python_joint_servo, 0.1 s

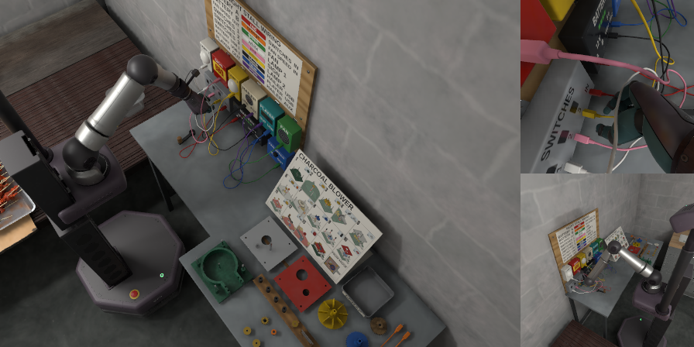R joints -7 60 21 91 90 -47 21, 643 120 57, 63 24 -74, -3 -94 -33, 10, tips 16 28 125, 15 64 125, 6 44 74, -10 40 63, -22 39 57. Torso joints 754. Base. Camera 27 -1000 1634, 32 39 -87, 79 -61 1
arm.servo_j([-0.115, 1.045, 0.375, 1.589, 1.577, -0.816, 0.360])
arm.gripper.move(0.010)
arm.move_thumb(0.016, 0.028, 0.125)
arm.move_index(0.015, 0.064, 0.125)
arm.move_middle(0.006, 0.044, 0.074)
arm.move_ring(-0.010, 0.040, 0.063)
arm.move_little(-0.022, 0.039, 0.057)
torso.move(0.754)
base.move(0.000, 0.000, 0.000)

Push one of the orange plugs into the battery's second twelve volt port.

arm.servo_j([-0.226, 1.006, 0.374, 1.663, 1.605, -0.973, 0.386])
arm.move_thumb(0.015, 0.029, 0.124)
arm.move_index(0.015, 0.063, 0.126)
arm.move_middle(0.006, 0.044, 0.075)
arm.move_ring(-0.010, 0.040, 0.065)
arm.move_little(-0.021, 0.040, 0.058)
